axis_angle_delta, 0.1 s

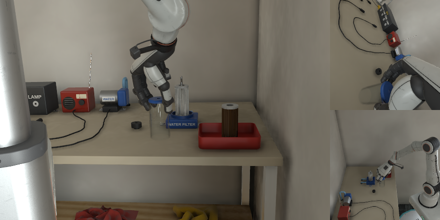R 314 -409 898, 10 -28 -95, 94 34 0, 59, tips 21 26 176, 33 106 178, 9 106 178, -14 57 94, -30 55 84. Camera -600 -132 1131, 92 -30 -25, -32 -95 -4

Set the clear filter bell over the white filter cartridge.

gripper: 3.7; thumb: 0.2 2.5 -0.5; index: -0.1 -1.3 -0.2; middle: -0.1 -1.2 -0.3; ring: 0.0 0.0 -0.4; little: 0.1 0.0 -0.4
